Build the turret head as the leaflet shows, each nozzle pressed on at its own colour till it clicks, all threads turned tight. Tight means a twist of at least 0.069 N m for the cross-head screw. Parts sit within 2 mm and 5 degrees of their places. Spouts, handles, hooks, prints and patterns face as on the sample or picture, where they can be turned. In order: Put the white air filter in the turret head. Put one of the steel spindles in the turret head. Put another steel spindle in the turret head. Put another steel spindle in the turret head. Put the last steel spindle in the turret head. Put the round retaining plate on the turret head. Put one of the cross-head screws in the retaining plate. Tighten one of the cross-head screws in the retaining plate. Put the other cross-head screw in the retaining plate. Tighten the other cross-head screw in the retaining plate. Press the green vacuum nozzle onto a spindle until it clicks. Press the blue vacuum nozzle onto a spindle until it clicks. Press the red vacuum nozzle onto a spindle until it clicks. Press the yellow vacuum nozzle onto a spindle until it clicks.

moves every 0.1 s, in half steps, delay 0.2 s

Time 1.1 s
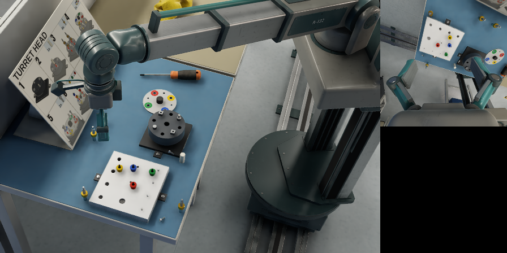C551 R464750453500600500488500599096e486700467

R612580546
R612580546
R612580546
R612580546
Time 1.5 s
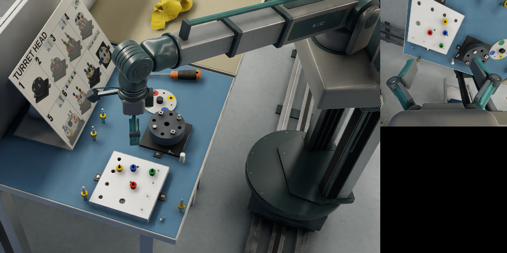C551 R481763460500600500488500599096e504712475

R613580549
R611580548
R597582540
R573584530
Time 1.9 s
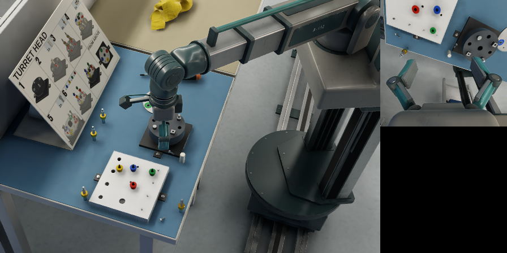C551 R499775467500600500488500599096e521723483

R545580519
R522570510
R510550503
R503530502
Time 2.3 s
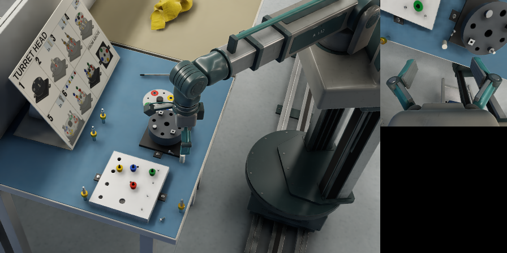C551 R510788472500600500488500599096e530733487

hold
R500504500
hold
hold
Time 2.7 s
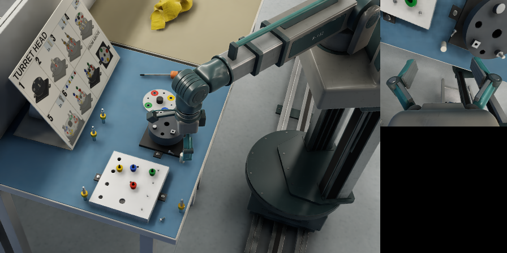C551 R511793472500600500488500599096e530736488

R498512499500500500460
R496526500500500500460
R494546499500500500460
R496556500500500500460
R498554499500500500460
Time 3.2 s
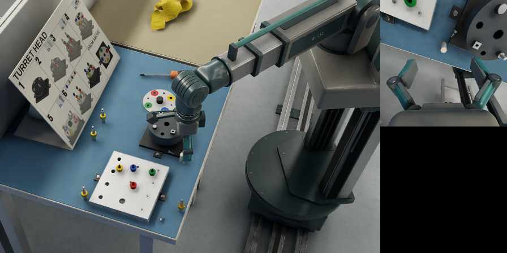C551 R510795472500600500488500599090e530739487

R500544500500500500460
R500528500500500500471
hold
hold
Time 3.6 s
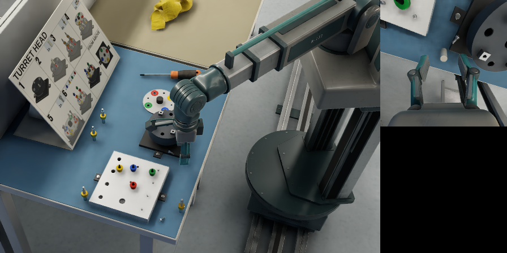C551 R510803472500600500488500599056e530745487

R500502500500500500460
R500500500500500500460
hold
hold
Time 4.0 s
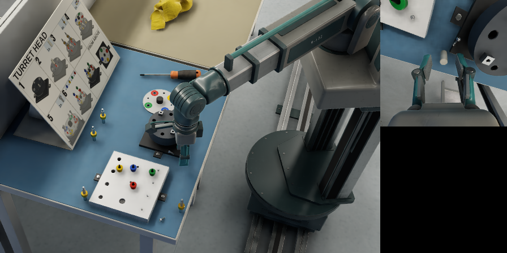C551 R510805472500600500488500599033e529746487

hold
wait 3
R500488500
R500472500
R499444502
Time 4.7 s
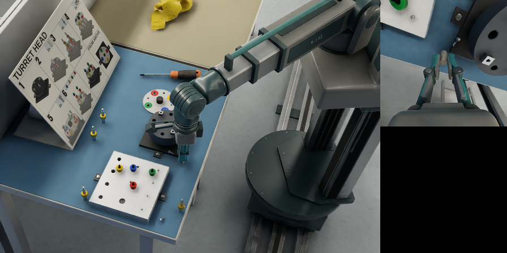C551 R510805472500600500488500599014e529746487

R497422505
R486408524
R476408546
R461430575
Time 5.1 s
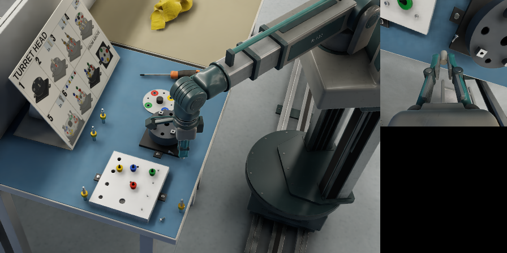C551 R510796472500600500488500599014e529737488

R451454592
R447480599
R449498593
R463514569
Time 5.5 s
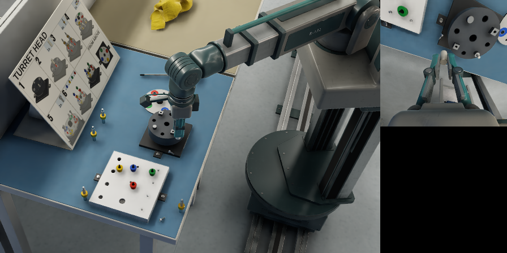C551 R504785483500600500488500599014e524729499

R476526542
R489524519
hold
hold
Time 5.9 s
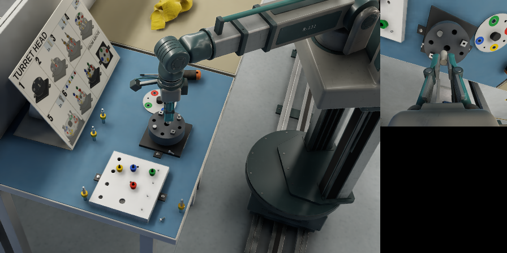C551 R498787494500600500488500599014e520732506

hold
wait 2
R500504500
R502510501
R501514503
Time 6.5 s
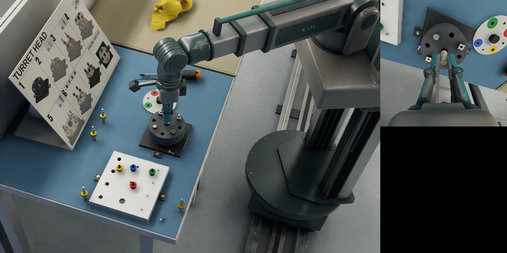C551 R498788494500600500488500599014e520732506

R499516502
R500516500
R500516500
R500516500
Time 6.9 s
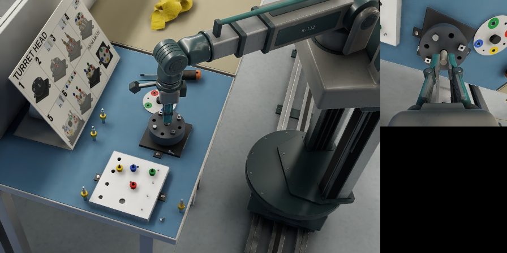C551 R498791494500600500488500599014e520734506

R500516500
R500516500
R500516500
R500516500
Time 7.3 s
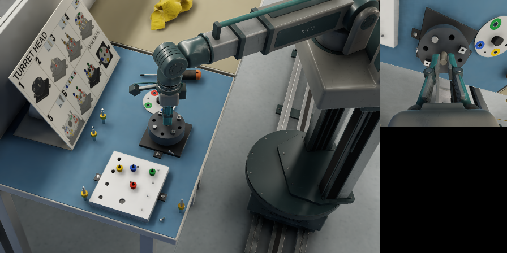C551 R498793494500600500488500599014e520736506

R500516500
R500516500
hold
hold
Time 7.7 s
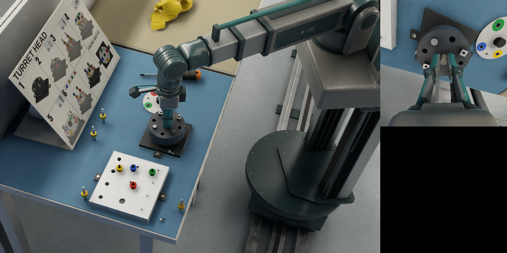C551 R498796494500600500488500599014e520739506

hold
R500500500
hold
hold
hold
R500500500500500500508
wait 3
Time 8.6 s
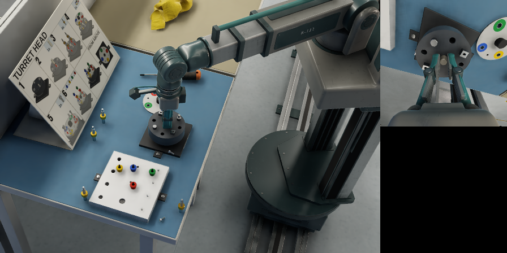C551 R498796494500600500488500599014e520739506

hold
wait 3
R500490500500500500512
R496478500
R474466506
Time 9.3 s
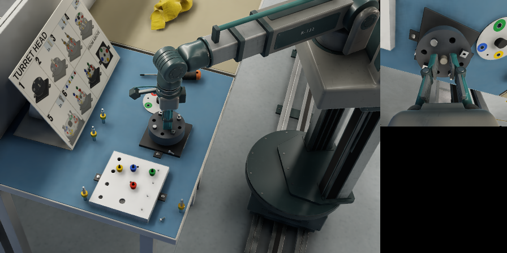C551 R498796494500600500488500599022e520739506

R445464512
R413472519
R389484524
R377492526
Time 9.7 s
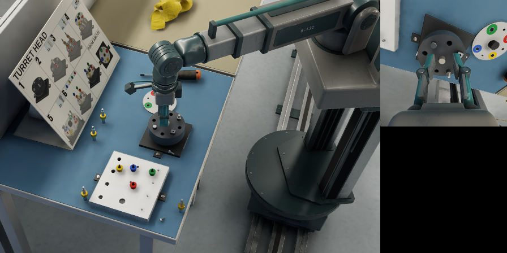C551 R491791496500600500488500599034e514734507

R371496527
R368498528
R370498529
R376500527
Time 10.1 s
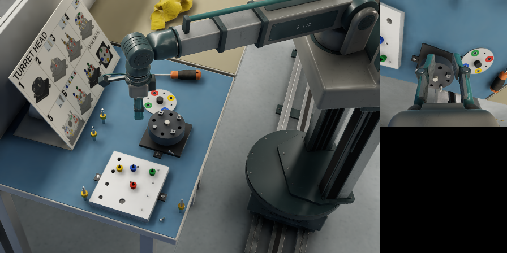C551 R472790500500600500488500599034e495733510

R385504526
R416514518
R446524513
R474522506
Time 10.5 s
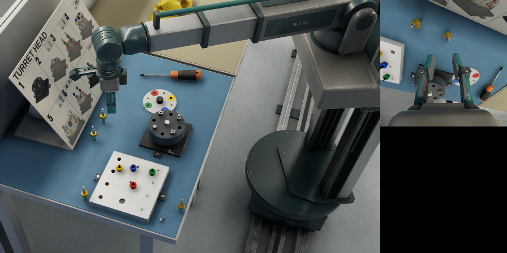C551 R454790504500600500488500599034e477734512

hold
hold
hold
hold
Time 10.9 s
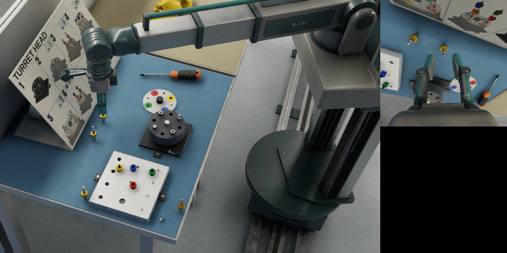C551 R451793505500600500488500599034e474736513

R498510499500500500489
R497520501
R497534501
R497542501
R500540500
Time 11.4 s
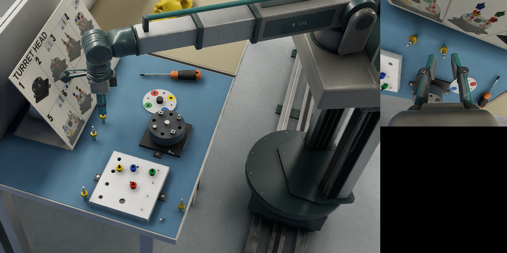C551 R450795505500600500488500599023e474738513

R500532500
R500522500
hold
hold
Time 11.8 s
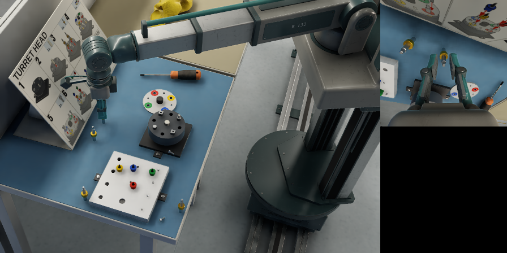C551 R450801505500600500488500599023e474743513

R500500500500500500484
hold
hold
hold
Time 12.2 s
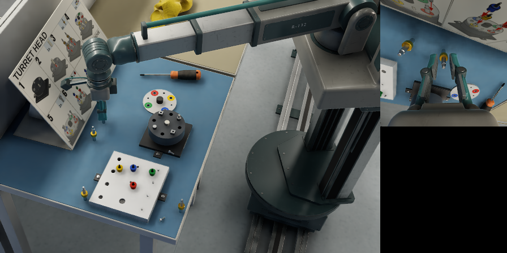C551 R450802505500600500488500599018e474744513

hold
hold
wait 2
R500484500
R503464499
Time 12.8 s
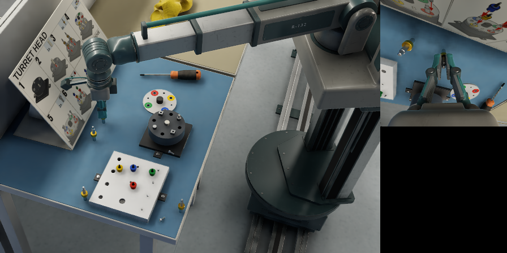C551 R450802505500600500488500599008e474744513

R518434501
R539414500
R574416499
R605434498
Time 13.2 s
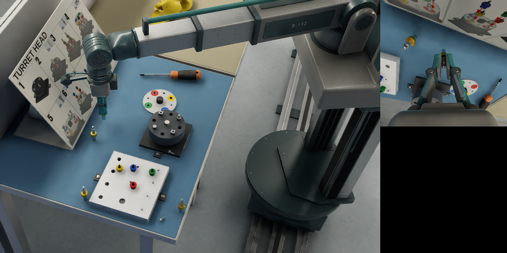C551 R452794505500600500488500599008e476737513

R630456499
R642472499
R646480499
R647484497
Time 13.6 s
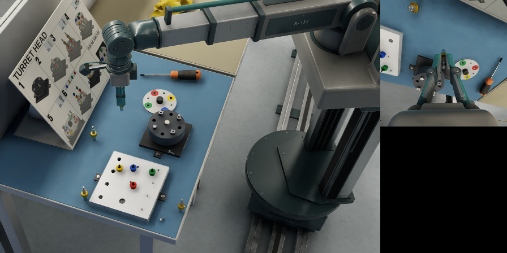C551 R470785504500600500488500599008e493729513

R644486498
R633490498
R602506499
R564520500
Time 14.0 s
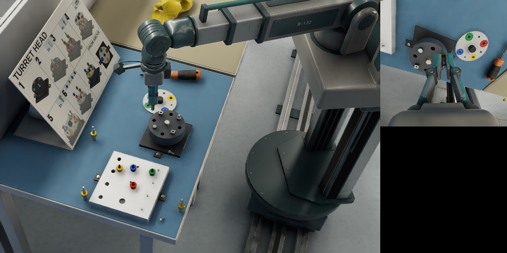C551 R492782504500600500488500599008e515727514

R532522500
hold
R504506500
hold
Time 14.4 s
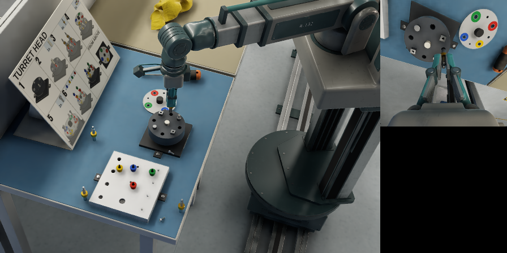C551 R500785504500600500488500599008e523730515

R500502500
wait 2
R500504500
R500510500
R501514498
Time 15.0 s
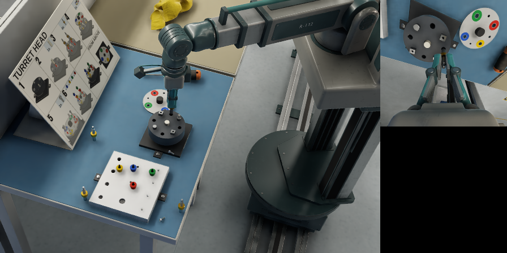C551 R501786504500600500488500599008e523730515

R501516498
R501514498
R500514500
R500516500
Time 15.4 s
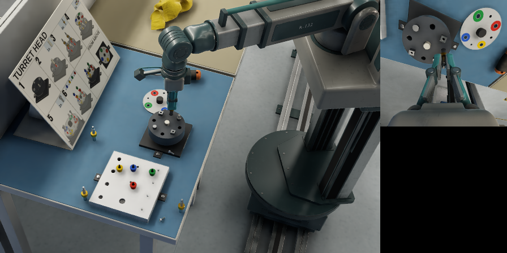C551 R501788504500600500488500599008e523732515

R500516500
R500516500
R500516500
R500516500
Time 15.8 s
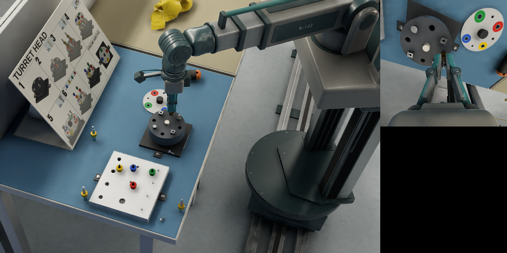C551 R501790504500600500488500599008e523734515

R500516500
R500512500
R500508500
hold
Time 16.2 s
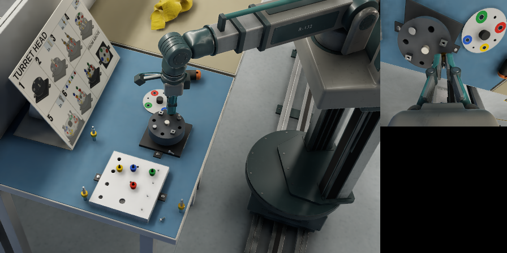C551 R501793504500600500488500599008e523736515

hold
hold
R500500500500500500508
hold
hold
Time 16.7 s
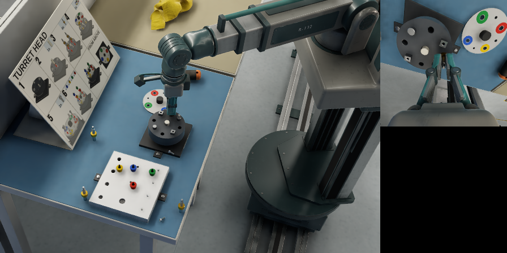C551 R501793504500600500488500599008e523736515

hold
hold
hold
R500486500
R498470499500500500518
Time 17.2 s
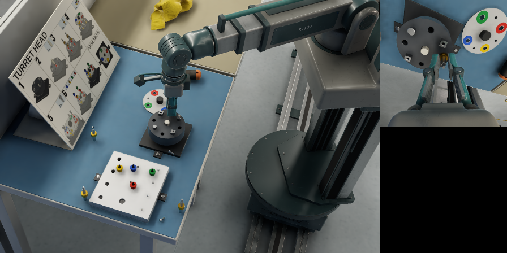C551 R501793504500600500488500599016e523736515

R486450496
R468440491
R435456481
R403480472
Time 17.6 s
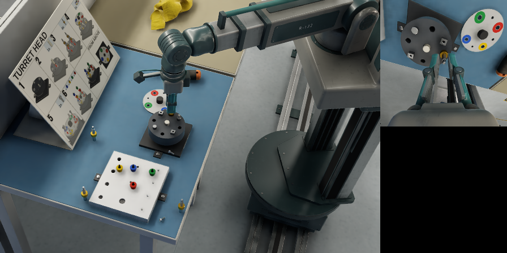C551 R499787503500600500488500599024e522731514

R381502466
R369512463
R367516462
R365516461
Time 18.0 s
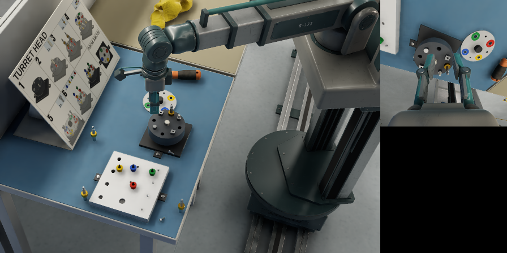C551 R483785499500600500488500599034e505730509

R365516461
R367516462
R373518464
R384520465
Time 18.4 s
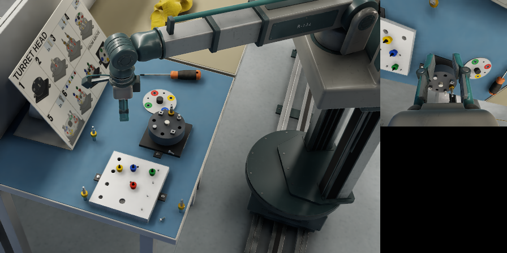C551 R462788493500600500488500599034e485732503

R414526473
R445530484
R473524491
hold
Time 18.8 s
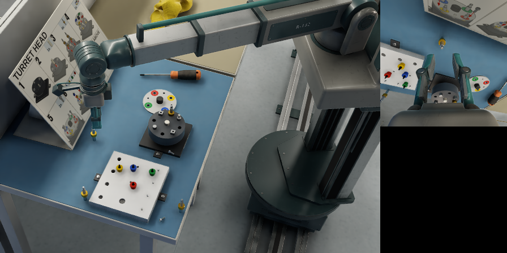C551 R447791488500600500488500599034e469735498

R497506498
hold
hold
hold
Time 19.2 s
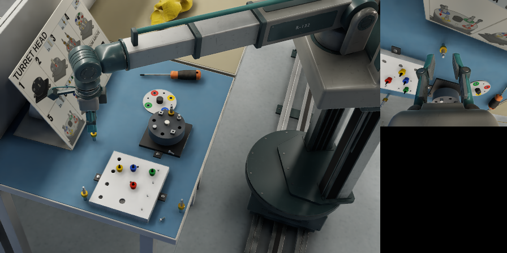C551 R445793488500600500488500599034e468736498

R500510500500500500489
R500520500
R500532500
R500538500
R500538500
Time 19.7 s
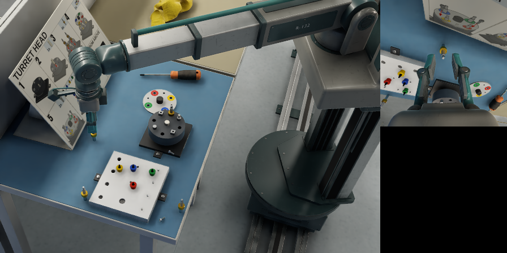C551 R445796488500600500488500599023e468738498

R500532500
hold
hold
R500504500
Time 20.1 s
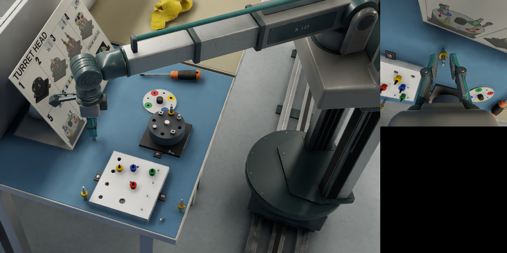C551 R445801488500600500488500599023e468743498

R501502498500500500484
hold
hold
R500500500
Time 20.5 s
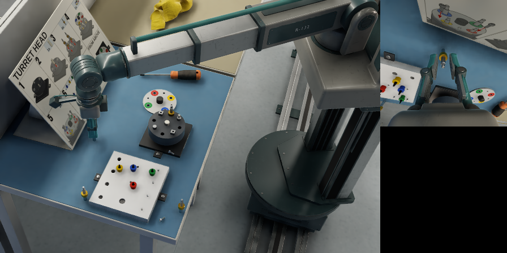C551 R445801488500600500488500599016e468743497

hold
hold
R500500500500500500497
hold
hold
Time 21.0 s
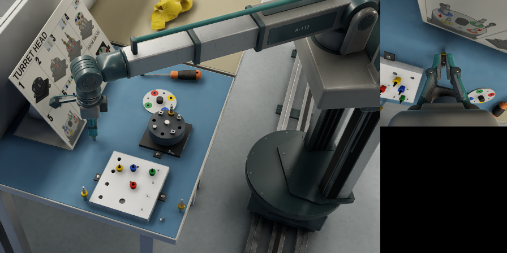C551 R445801488500600500488500599008e468743497

hold
hold
R503484502
R512468503
R542452511
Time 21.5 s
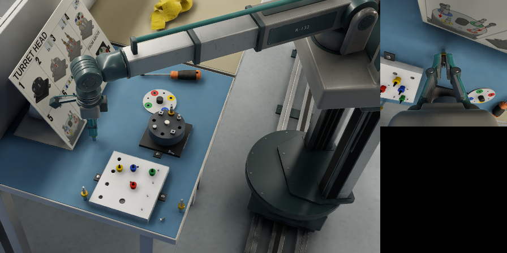C551 R445801488500600500488500599008e468743497

R576448516
R606446524
R626448529
R634450532
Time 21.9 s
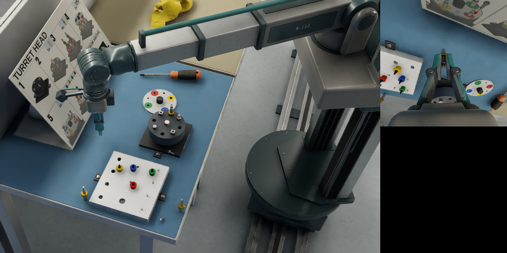C551 R454794490500600500488500599008e477737500

R637452531
R634454532
R626460529
R596482521
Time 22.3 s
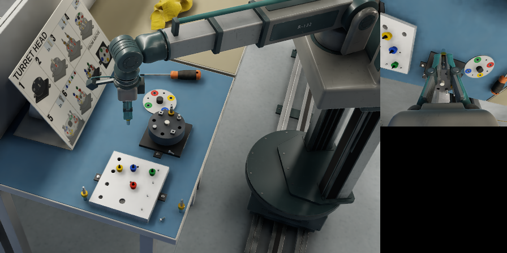C551 R475786494500600500488500599008e498730505

R564506514
R531516506
hold
hold
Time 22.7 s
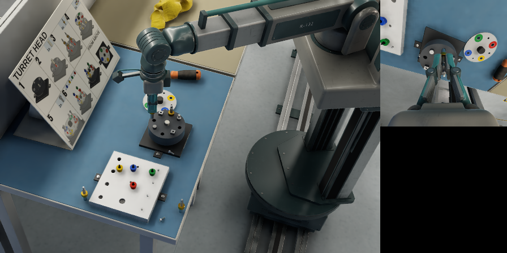C551 R488785497500600500488500599008e511729508

R502502501
hold
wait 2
R500504500
R502508501
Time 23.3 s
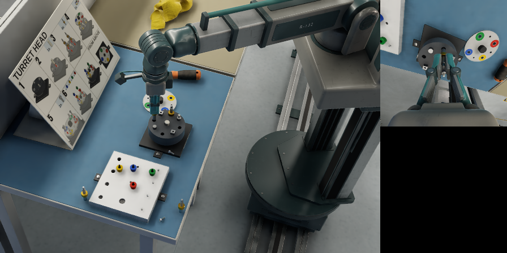C551 R488785497500600500488500599008e511730508

R503512499
R503514499
R501516498
R500516500
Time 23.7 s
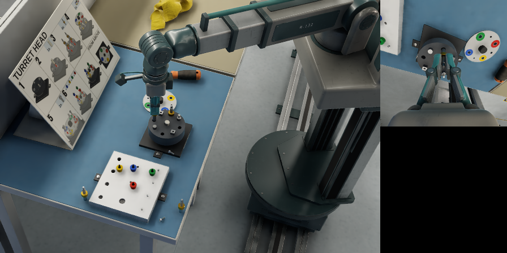C551 R489787497500600500488500599008e511731508

R500518500
R502516501
R502516501
R502516501
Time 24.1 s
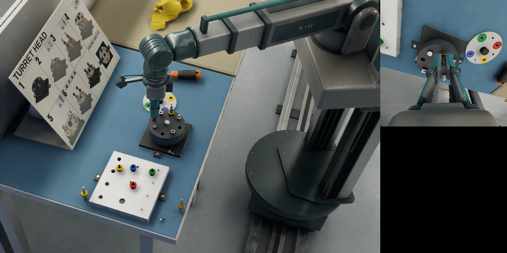C551 R489789497500600500488500599008e511733508

R502516501
R502516501
R502512501
hold
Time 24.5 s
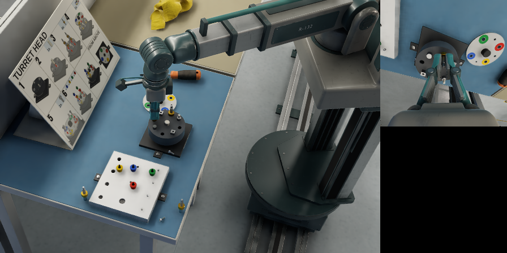C551 R489792497500600500488500599008e511735508

hold
hold
R502502501500500500508
hold
hold
